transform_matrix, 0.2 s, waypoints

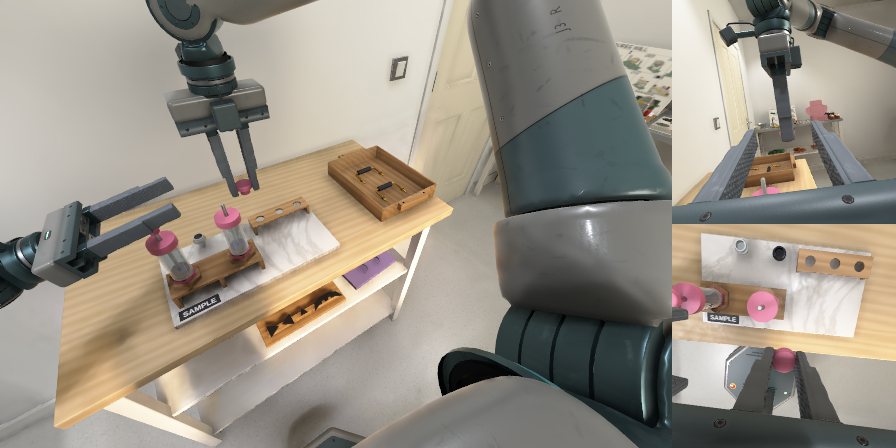R 552 -98 1171, 0 0 -100, 0 -100 0, 28. L 553 25 1190, 0 -98 17, -100 0 0, 70. Base. Camera 127 -40 1462, 61 -37 -70, -52 -86 0
right matrix: 1.000 -0.004 -0.002 0.552 -0.004 -1.000 0.000 -0.098 -0.002 0.000 -1.000 1.171; gripper: 0.028
left matrix: 0.003 -1.000 0.000 0.553 0.174 0.000 -0.985 0.025 0.985 0.003 0.174 1.190; gripper: 0.070
base: 0.000 0.000 0.000

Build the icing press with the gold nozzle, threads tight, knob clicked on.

right matrix: 1.000 -0.004 -0.001 0.551 -0.004 -1.000 0.001 -0.098 -0.001 -0.001 -1.000 1.172; gripper: 0.018
left matrix: 0.004 -1.000 0.002 0.553 0.169 -0.001 -0.986 0.024 0.986 0.004 0.169 1.190
base: 0.039 0.039 -0.001
